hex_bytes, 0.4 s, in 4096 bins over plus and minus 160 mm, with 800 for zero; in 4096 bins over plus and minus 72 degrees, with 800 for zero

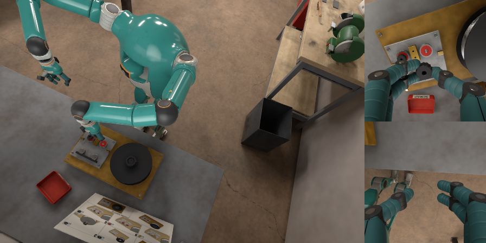R -485 895 613, 1 100 1, -95 0 30, 36, tips 0 -27 146, 12 26 147, -12 26 147. L -268 903 343, -1 100 -1, 73 0 -68, 15, tips 0 17 145, 12 -15 146, -12 -15 147. Base. Camera 1103, 13 89 43, 99 -14 0

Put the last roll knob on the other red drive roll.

800800800800800800B6F80080080080080080080080080080082FA618008007F2FF2800800800800800800800800800800800800
